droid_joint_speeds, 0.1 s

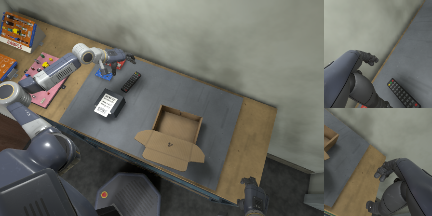R joints 76 76 -64 107 82 -73 1, 482 -287 1134, 12 6 -99, 90 42 14, 52, tips 15 13 125, 24 80 125, 7 80 125, -10 41 66, -22 39 60. L joints 89 90 -91 86 102 -46 -14, 501 467 1069, 12 -5 -99, -98 12 -13, 96, tips 15 12 123, 23 -106 124, 7 -106 125, -10 -40 66, -21 -39 60. Torso joints 642. Base. Camera 260 -92 1949, 25 28 -93, 75 -66 0

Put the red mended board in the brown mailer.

[0.01, -0.02, -0.02, 0.01, -0.02, 0.01, -0.01, 0.46, 0.000, 0.000, 0.000, 0.000, 0.000, 0.000, 0.000, 0.000, 0.000, 0.000, 0.000, 0.000, 0.000, 0.000, 0.000, -0.21, 0.09, -0.22, -0.58, -0.20, 0.08, 0.41, 0.00, 0.000, 0.000, 0.000, 0.000, 0.000, 0.000, 0.000, 0.000, 0.000, 0.000, 0.000, 0.000, 0.000, 0.000, 0.000, 0.008, 0.000, 0.000, 0.00]
